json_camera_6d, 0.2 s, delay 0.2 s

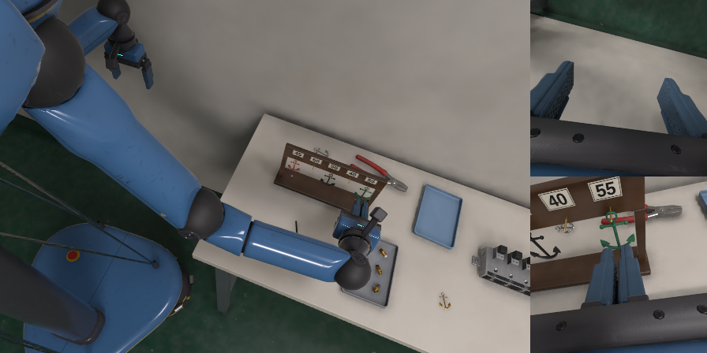R 233 75 915, 28 -49 82, 93 36 -11, 8. L -389 -290 1095, -10 51 85, -95 -31 7, 94. Base. Camera 898, 10 -51 -85
{"right": {"position": [0.233, 0.075, 0.915], "rotation": [0.242, -0.793, -0.559, 0.928, 0.358, -0.105], "gripper": 0.008}, "left": {"position": [-0.389, -0.290, 1.095], "rotation": [-0.300, 0.803, -0.514, -0.949, -0.307, 0.075], "gripper": 0.094}, "base": [0.000, 0.000, 0.000]}

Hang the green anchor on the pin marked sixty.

{"right": {"position": [0.238, 0.066, 0.920], "rotation": [0.243, -0.793, -0.559, 0.927, 0.359, -0.107], "gripper": 0.009}, "left": {"position": [-0.389, -0.290, 1.095], "rotation": [-0.300, 0.804, -0.514, -0.949, -0.307, 0.075], "gripper": 0.094}, "base": [0.000, 0.000, 0.000]}
